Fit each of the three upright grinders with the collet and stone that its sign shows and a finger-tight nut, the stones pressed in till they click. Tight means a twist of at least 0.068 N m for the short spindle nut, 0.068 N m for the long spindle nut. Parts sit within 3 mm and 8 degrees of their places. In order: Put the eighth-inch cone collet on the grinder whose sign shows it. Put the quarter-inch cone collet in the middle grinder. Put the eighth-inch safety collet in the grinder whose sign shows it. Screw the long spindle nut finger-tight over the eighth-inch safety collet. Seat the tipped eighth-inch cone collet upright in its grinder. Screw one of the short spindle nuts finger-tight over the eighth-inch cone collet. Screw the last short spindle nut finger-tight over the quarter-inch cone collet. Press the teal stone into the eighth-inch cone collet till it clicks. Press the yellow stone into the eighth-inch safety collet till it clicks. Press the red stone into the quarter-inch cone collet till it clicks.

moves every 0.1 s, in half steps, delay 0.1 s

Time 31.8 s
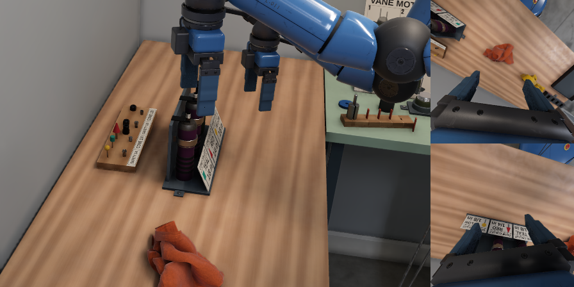C530 R533681617500600500529500404094e601645580 L496630508500600500529500404094e571593488

hold
R498494501
R495484503501500502500
R488468507505500510500
R480450511508500515500
R475434513511500520500
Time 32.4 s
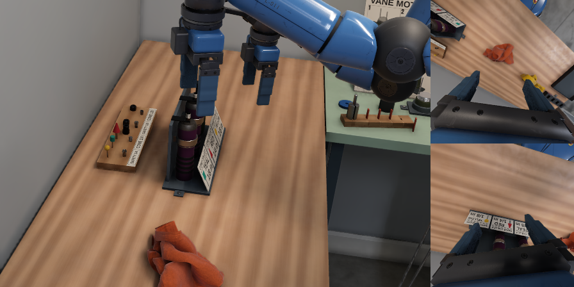C530 R531674618493600503529505404094e600645581 L496630508500600500529500404094e571593488

R473424515512500522500
R475430515511500520500
R478442512509500517500
R485458508507500512500
R490474505504500507500
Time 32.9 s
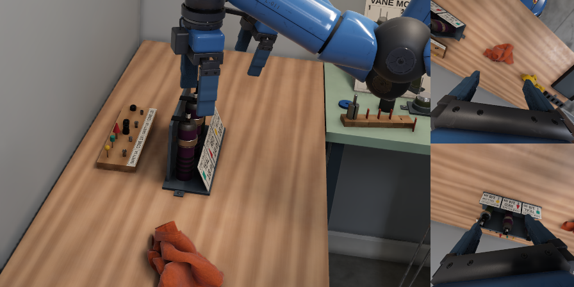C530 R524657621476596513527519405094e597644582 L496630508500600500529500404094e571593488

R495488503
hold
R500498500
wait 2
B499498504
B497492513
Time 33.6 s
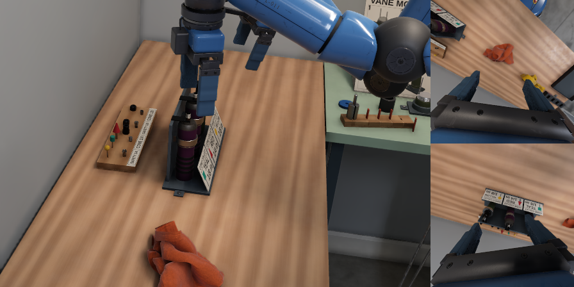C530 R523655622475596513526520406094e596643583 L496630508500600500529500404094e571593488

L502498501 B494485526
B491478539
B489471549
B487466558
B486462564
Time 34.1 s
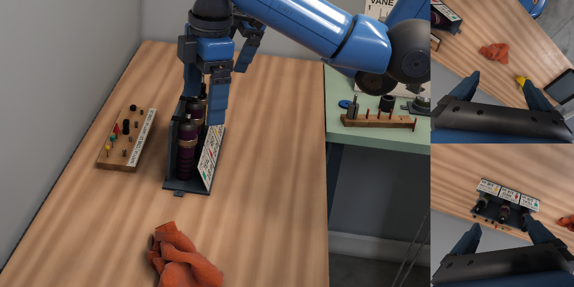C530 R512655615473596510539520410094e588643587 L501630498500600500542500409094e578593489

B485460568
B485460570
B486461569
B487463564
B488466558
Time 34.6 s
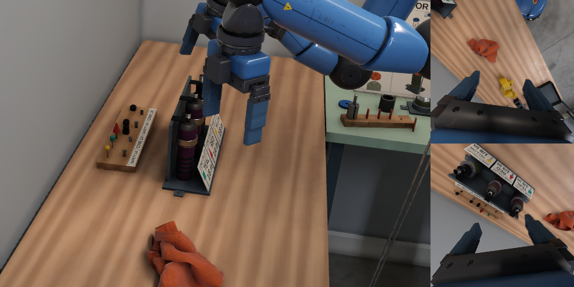C530 R493655598472596502561520423094e574643590 L513629482500600500564500423094e590593494

B489472550
B491478539
B494485527
B497492514
hold
